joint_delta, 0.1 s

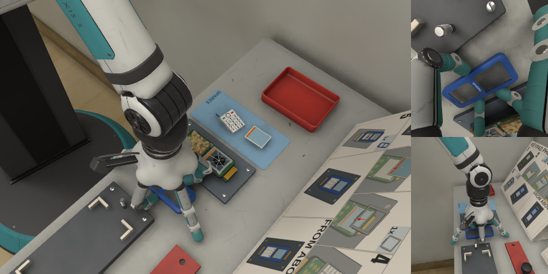R joints -18 42 106 0 32 -84, 551 161 6, 0 0 -100, -22 98 -1, 50, tips 0 -34 135, 104 -34 136, 19 27 134, -19 27 134, -102 -33 138. Torso joints 758. Camera 821 29 658, -41 32 -85, 59 81 2

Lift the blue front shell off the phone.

R502500501505500494499i500500500m500500501r500499500l500500500
